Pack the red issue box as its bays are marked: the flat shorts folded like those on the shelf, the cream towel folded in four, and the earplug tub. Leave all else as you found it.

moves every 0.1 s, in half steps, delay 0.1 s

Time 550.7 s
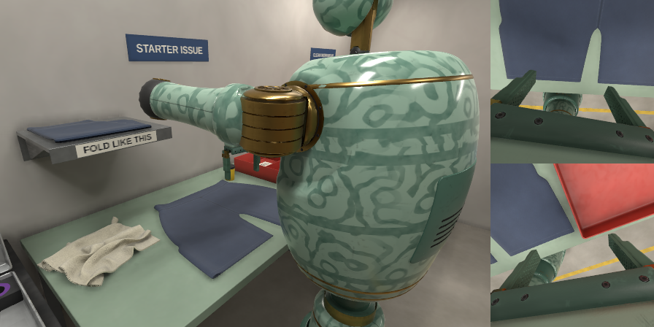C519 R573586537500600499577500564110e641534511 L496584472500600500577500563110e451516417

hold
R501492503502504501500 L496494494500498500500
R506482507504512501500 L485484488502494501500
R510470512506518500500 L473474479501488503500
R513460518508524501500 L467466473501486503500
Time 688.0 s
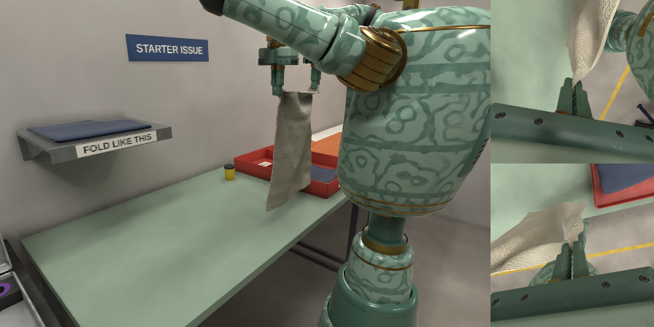C519 R561519512500600500566500575005e618456556 L523519470500600500575500434003e489463407

hold
hold
hold
hold
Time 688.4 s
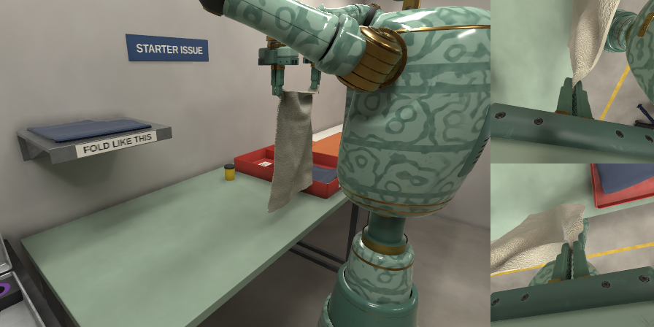C519 R561519512500600500566500575005e618456556 L523519470500600500575500434003e489463407

hold
hold
hold
hold
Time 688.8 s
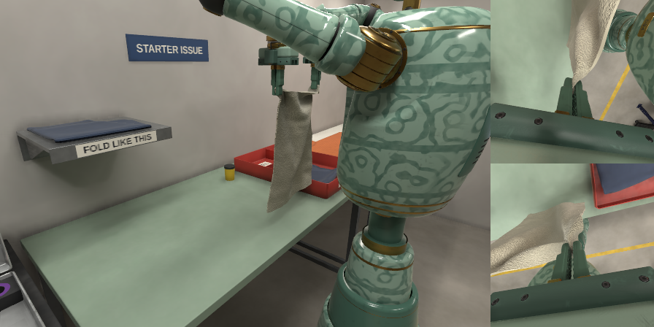C519 R561519512500600500566500575005e618456556 L523519470500600500575500434003e489463407

hold
hold
hold
R503512499 L501512498
R503528499 L501528496
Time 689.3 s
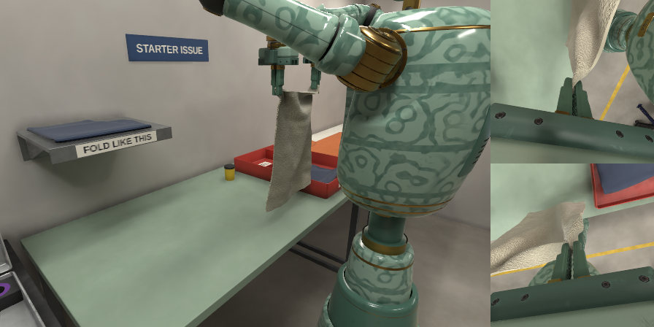C519 R561519512500600500566500575005e618456556 L523519470500600500575500434003e489463407

R501542498 L501542498
R498550499 L500550500
R493548506 L493550506
R486544514501500503500 L487544512502500501500
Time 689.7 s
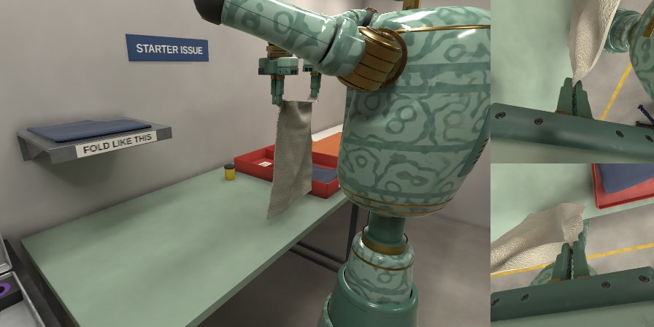C519 R561528512501600500566500575005e615462558 L523529470500600500575500434003e486470408

R477538521503500503500 L477536521503500503500
R469532527503500503500 L469532527
R465530530502500505500 L464530529503500503500
R465530532502500505500 L463530531505500504500
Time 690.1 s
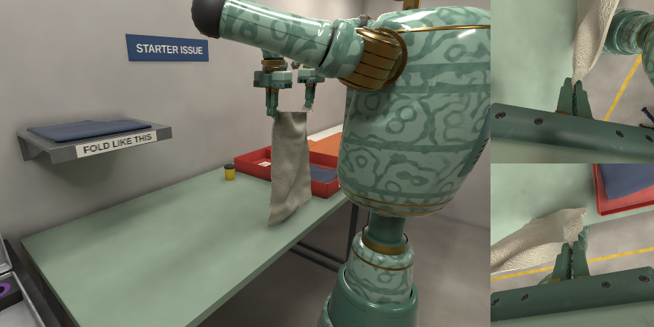C519 R556536517499600501566500575005e612468560 L517537475499600501575502434003e485475411

R464530534505500504500e486534508 L465530532504500506500
R463528531505500504500 L465530532504500506500
R463530531 L465530532505500504500
R465532530502502505500 L465530532505500504500
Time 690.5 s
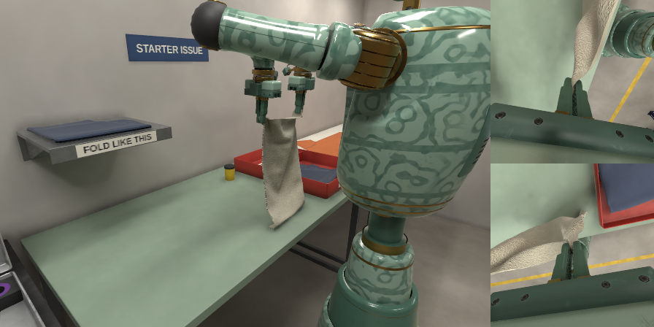C519 R548543524496600504566500575005e609474561 L510544481496600503575505434003e484481414

R468534529504502506500 L465532530505500504500
R468534529504500506500 L468534529505500504500
R466534528504500506500 L468534529504500506500
R468534529 L468534529504502506500
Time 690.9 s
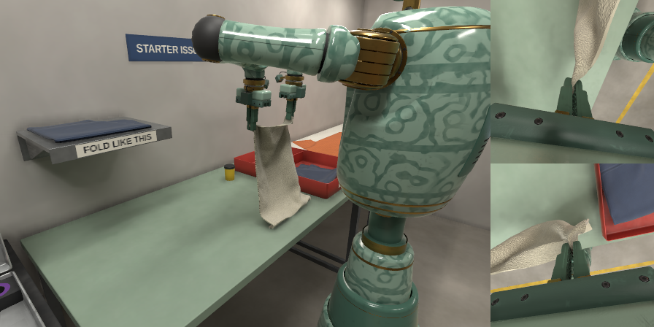C519 R541550530493600506566500575005e606481561 L502551488494600506575509435003e483487418

R468536529505500504500 L468536529505502504500
R469536527504500506500 L471536527505500504500
R475528521 L475528521505500504500
R484518513501500503500 L484518515
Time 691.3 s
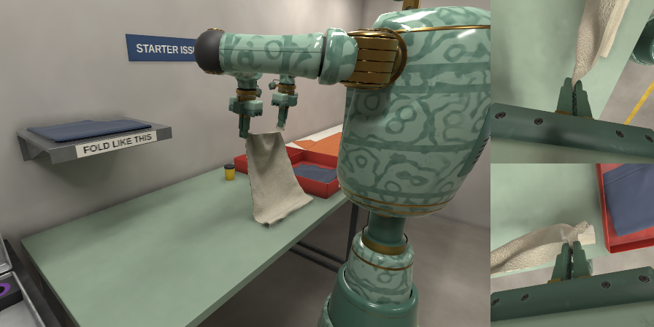C519 R534558536491599508566500575005e603487561 L495559494491599508575512434003e484493421

R492508505 L493508508503500503500
hold
hold
hold
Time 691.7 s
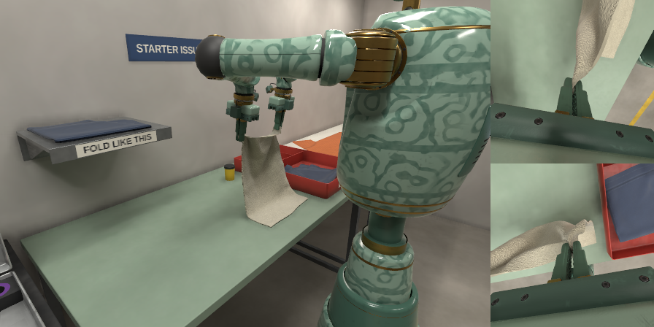C519 R532560537490599509566500575005e602488561 L494561495489599509574514435003e484494421

hold
hold
hold
L502496501
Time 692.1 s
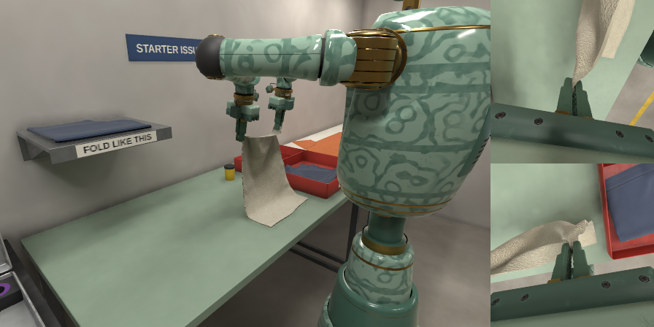C519 R532560537490599509566500575005e602488561 L494561495489599509574514435003e484494421

hold
hold
hold
hold
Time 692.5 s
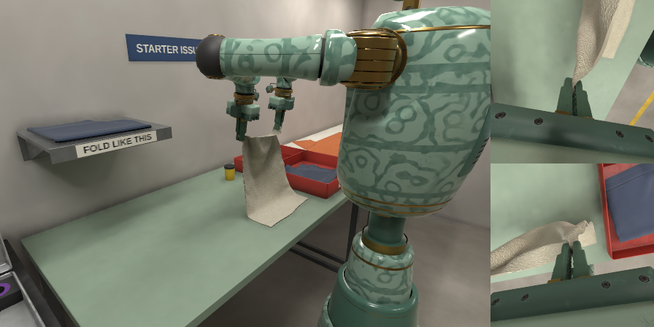C519 R532560537490599509566500575005e602488561 L494560496489599509574514435003e484494421

hold
hold
hold
hold
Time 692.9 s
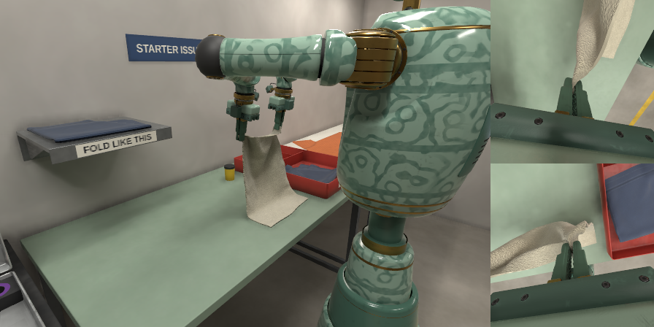C519 R532560537490599509566500575005e602488561 L494560496489599509574514435003e484494421

hold
hold
hold
hold
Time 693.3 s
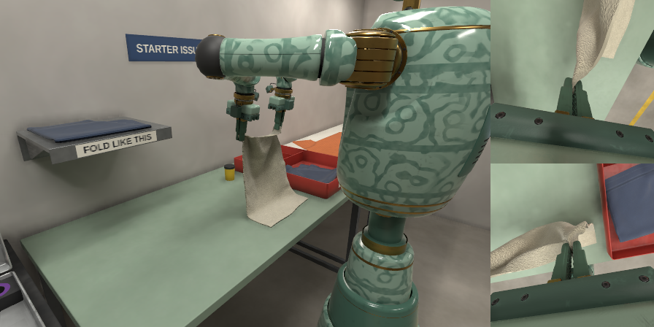C519 R532560537490599509566500575005e602488561 L494560496489599509574514435003e484494421

hold
hold
hold
hold
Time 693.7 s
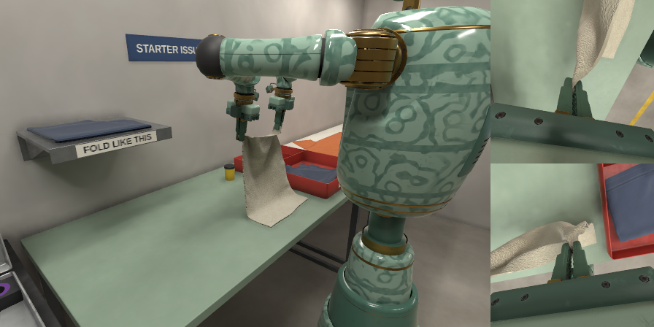C519 R532560537490599509566500575005e602488561 L494560496489599509574514435003e484494421

R494508504501500503500 L493508506501500503500
R487518512503500503500 L487518512503500503500
R480528518505500504500 L480530518505500504500
R475534521506500507500 L475534521506500507500
